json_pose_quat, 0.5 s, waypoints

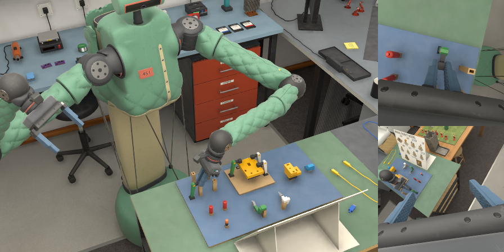R 576 -550 550, 63 38 -67, 47 -88 -6, 110. L 622 -104 89, -10 -41 -91, -97 23 0, 14. Base. Camera 1599 -787 1395, -64 42 -65, 58 81 -4
{"right": {"position": [0.576, -0.550, 0.550], "rotation": [0.124, -0.889, -0.212, -0.386], "gripper": 0.110}, "left": {"position": [0.622, -0.104, 0.089], "rotation": [0.171, 0.604, -0.767, 0.134], "gripper": 0.014}, "base": [0.000, 0.000, 0.000]}

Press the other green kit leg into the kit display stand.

{"right": {"position": [0.576, -0.551, 0.550], "rotation": [0.124, -0.889, -0.213, -0.386]}, "left": {"position": [0.629, -0.083, 0.163], "gripper": 0.000}}
